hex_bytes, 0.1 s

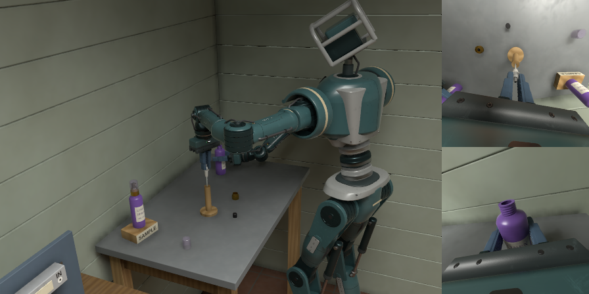R -57 813 1882, -97 12 23, 23 0 97, 47. L -88 695 1524, 0 100 1, -76 0 -65, 11. Base. Camera 900, -2 38 93, 100 5 0

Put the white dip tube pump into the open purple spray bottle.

800800800800800800A2E8007FB6F3800800800EE3800800800
